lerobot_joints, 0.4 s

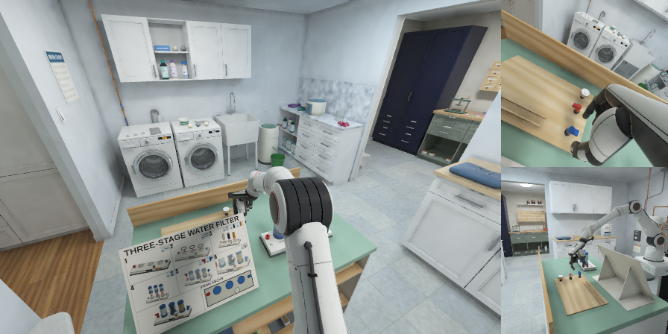R joints 3 35 88 16 37 -38, 753 49 953, -14 12 -98, 98 18 -12, 37, tips 21 26 177, 22 107 178, 9 62 106, -14 57 94, -31 55 85. Torso joints 550. Base. Camera 32 139 1644, 86 -18 -48, -20 -98 0
{"j1.pos": 2.6, "j2.pos": 34.6, "j3.pos": 87.7, "j4.pos": 15.8, "j5.pos": 36.7, "j6.pos": -37.5, "grip.pos": 27, "thumb_x.pos": 21.5, "thumb_y.pos": 25.6, "thumb_z.pos": 176.5, "index_x.pos": 21.7, "index_y.pos": 106.9, "index_z.pos": 178.0, "middle_x.pos": 8.9, "middle_y.pos": 61.8, "middle_z.pos": 105.5, "ring_x.pos": -13.7, "ring_y.pos": 57.2, "ring_z.pos": 93.9, "little_x.pos": -30.6, "little_y.pos": 55.4, "little_z.pos": 84.7, "t1.pos": 550.2, "forward.pos": 0.0, "left.pos": 0.0, "turn_left.pos": 0.0}

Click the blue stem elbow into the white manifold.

{"j1.pos": 2.4, "j2.pos": 36.3, "j3.pos": 86.6, "j4.pos": 19.9, "j5.pos": 37.8, "j6.pos": -43.4, "grip.pos": 27, "thumb_x.pos": 21.5, "thumb_y.pos": 26.0, "thumb_z.pos": 176.7, "index_x.pos": 21.7, "index_y.pos": 107.1, "index_z.pos": 178.0, "middle_x.pos": 8.8, "middle_y.pos": 62.0, "middle_z.pos": 106.1, "ring_x.pos": -13.8, "ring_y.pos": 57.2, "ring_z.pos": 94.4, "little_x.pos": -30.1, "little_y.pos": 54.7, "little_z.pos": 84.7, "t1.pos": 550.2, "forward.pos": 0.0, "left.pos": -0.1, "turn_left.pos": 0.0}
